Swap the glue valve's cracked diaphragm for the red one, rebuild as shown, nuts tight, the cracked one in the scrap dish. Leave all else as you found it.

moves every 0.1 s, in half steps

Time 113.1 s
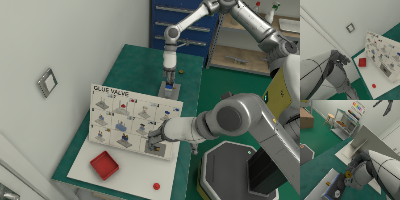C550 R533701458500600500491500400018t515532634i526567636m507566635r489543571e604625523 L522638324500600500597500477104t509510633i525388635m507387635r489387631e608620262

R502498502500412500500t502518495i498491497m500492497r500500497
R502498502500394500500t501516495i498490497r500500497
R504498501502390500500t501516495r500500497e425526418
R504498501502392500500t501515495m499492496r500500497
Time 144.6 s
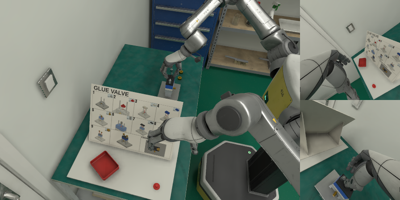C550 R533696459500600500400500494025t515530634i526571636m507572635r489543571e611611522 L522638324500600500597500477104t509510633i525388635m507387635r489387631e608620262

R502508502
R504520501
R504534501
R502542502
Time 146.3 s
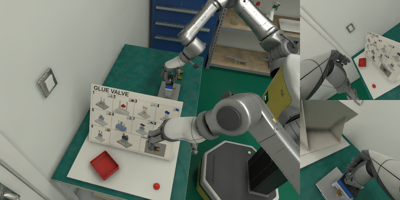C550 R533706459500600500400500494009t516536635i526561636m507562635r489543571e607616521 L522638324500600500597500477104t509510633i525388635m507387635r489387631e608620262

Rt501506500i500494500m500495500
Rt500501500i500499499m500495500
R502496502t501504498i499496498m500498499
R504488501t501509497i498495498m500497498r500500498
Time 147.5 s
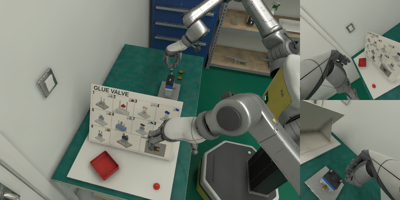C550 R535690475500600499400500505005t516538635i526559636m506560635r489544564e620610528 L522638324500600500597500477104t509510633i525388635m507387635r489387631e608620262

R515508611500522500500t501510497i498493498r500501497e550518540
R514526605502522500500t501510497i498493497r500501498e541524536
R515546597502520500500t501510497i498492497m500495498r500501498e529528529
R511570577500516500500t501511496r500501499e512532522
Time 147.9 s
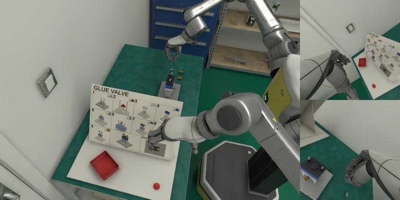C550 R538697496500600499402500520004t516538635i526559636m506559635r489545561e630615536 L522638324500600500597500477104t509510633i525388635m507387635r489387631e608620262

R508590558500510500500t501511496r500502499e492534514
R506602534502506500500t501512496
R505606515t500512496m500495497
R503608504500502502500t500512496
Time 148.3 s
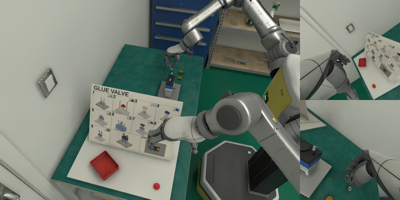C550 R538718502501600500403501524004t517538634i526558636m506559635r489547560e627622538 L522638324500600500597500477104t509510633i525388635m507387635r489387631e608620262

R502604500t500512496
R502586500t500512496m500496498
R502566498t500512496
R502542498t500512497e477522494
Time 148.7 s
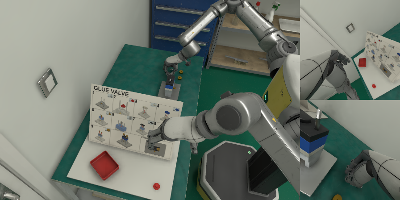C550 R538735502500600499403500524004t517538634i526559636m507559635r489547560e620632538 L522638324500600500597500477104t509510633i525388635m507387635r489387631e608620262

R504524497t500512497
Rt500512497
R502500500t500512496
Rt500512496
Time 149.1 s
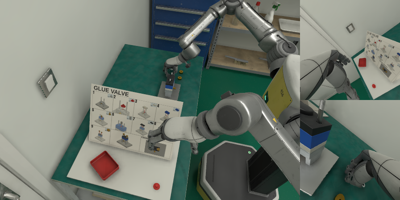C550 R538737502500600500403500524004t516538635i526558636m507560635r489547560e618633538 L522638324500600500597500477104t509510633i525388635m507387635r489387631e608620262

Rt500512496
Rt500509497i498494498m500497498
Rt500503499i499498499m500499499
Rt500499500i500501500m500501500
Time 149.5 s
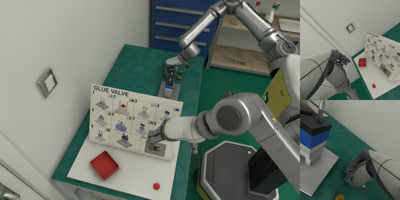C550 R538737502500600500403500524006t516537634i526559636m507560635r489547560e618633537 L522638324500600500597500477104t509510633i525388635m507387635r489387631e608620262

hold
Ri500501500m500501500
Rt500499500i500501500m500501500
Rt500497500i500503500m500503500
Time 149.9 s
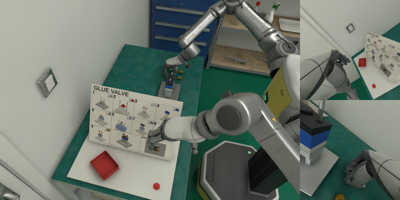C550 R538737502500600500403500524009t516536635i526561636m507561635r489547560e618633537 L522638324500600500597500477104t509510633i525388635m507387635r489387631e608620262

R502500500500498500500t499494499i500509499m500508500r500499503
R502498502t499492499i499512499m500510500r500497506
R502488502t499491500i499512500m500511501r500497507
R502474500t498490500i500511500m500511500r500498507
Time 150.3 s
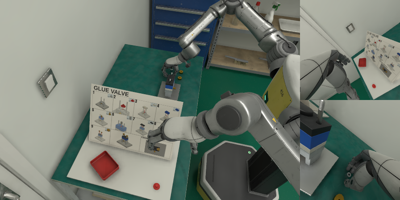C550 R538736502500600500403500523030t515527634i525573636m507573635r489544567e618633538 L522638324500600500597500477104t509510633i525388635m507387635r489387631e608620262

R502452500t498490500i500510500m500511500r500499505
R502432500t499492500i500508500m500508500
R502412500t499496500r500500502
R504402499t500499500
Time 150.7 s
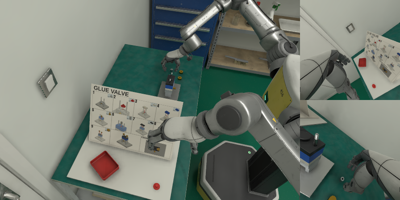C550 R538721502500600500403500524048t513518634i525582636m507582635r489543571e624626538 L522638324500600500597500477104t509510633i525388635m507387635r489387631e608620262

R501396494e532454497
R500396486e523456492
R498402466498500500500e512460488
R497414448496500501500e499466482
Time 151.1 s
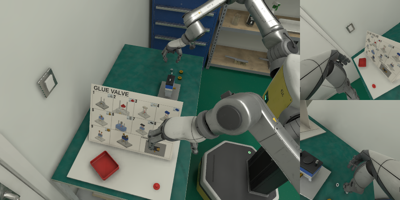C550 R538701497499600499403499524048t513518634i525583636m507583635r489543571e630617537 L522638324500600500597500477104t509510633i525388635m507387635r489387631e608620262

R496434428494500501500e479470473
R493454412494500501500
R491474402494500501500
R491490402494500501500
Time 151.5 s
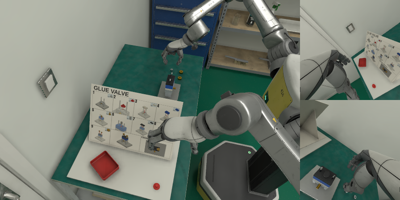C550 R536693479498600495403500524048t513518634i525583636m507583635r489543571e624611531 L522638324500600500597500477104t509510633i525388635m507387635r489387631e608620262

R493504410494500501500
R495512426494500501500e448492458
R498518452
R500516476
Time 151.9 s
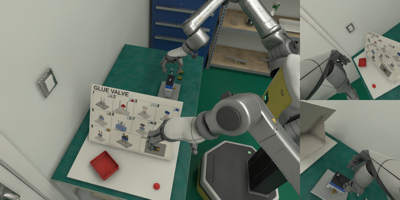C550 R535695465498600492403500524048t513518634i525583636m507583635r489543571e614609523 L522638324500600500597500477104t509510633i525388635m507387635r489387631e608620262

R501510494
hold
hold
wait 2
Rt499497501i500505501m500502500r500500501
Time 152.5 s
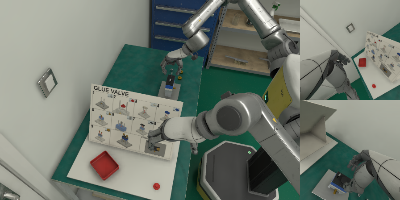C550 R534696464498600492403500524048t513518634i525583636m507583635r489543571e613610523 L522638324500600500597500477104t509510633i525388635m507387635r489387631e608620262

Rt498488502i500514502m500510501r500499514
Rt497479501i500522501m500520501r499509540
Rt496476498i499520499m500525500r498548557
Ri499515497m500520499r498567544
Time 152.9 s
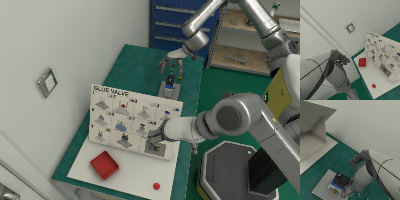C550 R534696464498600492403500524088t510498635i525604637m507602637r488553613e613610523 L522638324500600500597500477104t509510633i525388635m507387635r489387631e608620262

Rr501558518
Rr501525501
Rr501510498
R504500499t500503501i500496501m500499500r500500499
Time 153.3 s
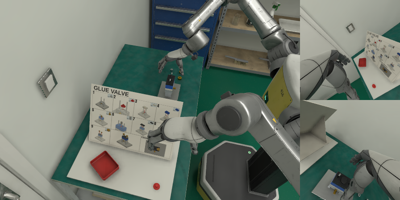C550 R534696464498600492403500524104t509491633i525612635m507612635r489609632e613610523 L522638324500600500597500477104t509510633i525388635m507387635r489387631e608620262

R504506499t501507501i500492501m500495500r500496499
R504514499498500500500t502510501i500490501m500492500r500491500
R502530502t502510500i500490500m500489500r500490500
R502542502t501508500i500490500m500489500r500489500
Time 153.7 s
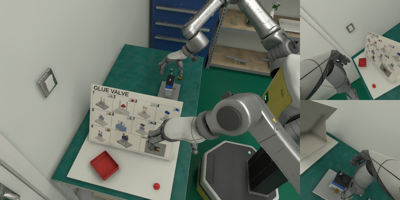C550 R535700464498600491403500524086t510501634i525601636m507604635r489602631e612611523 L522638324500600500597500477104t509510633i525388635m507387635r489387631e608620262

R502546502t501508500i500490500m500489500r500489500
R502542502t502509500i500490500m500489500r500489500
R502528500t501509500i500490500m500489500r500489500
R504518501t501508500i500492500m500489500r500495500
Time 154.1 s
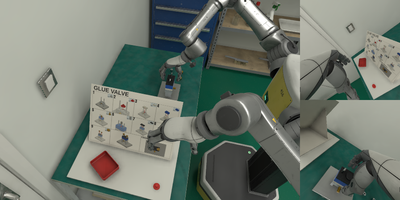C550 R534708464498600491403500524062t512511634i524588636m507590635r489588631e608616522 L522638324500600500597500477104t509510633i525388635m507387635r489387631e608620262

Rt501508500i500496500m500495500r500495500
Rt500502500i500498500m500496500r500498500
Rt500503500
Rt500502499i500497499
Rt500501500m500499500r500499500
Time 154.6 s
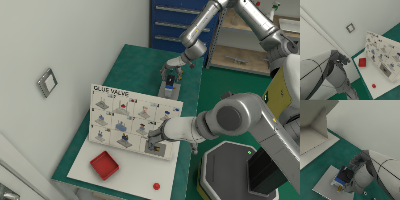C550 R535709464498600491403500524048t513518634i524582635m507583635r489584631e608616523 L522638324500600500597500477104t509510633i525388635m507387635r489387631e608620262

Rt501503500i500495500m500495500r500495500
Rt501504500i500496500m500495500
Rt501505500i500496500m500495500r500495500
Rt501505500i500495500m500495500r500495500
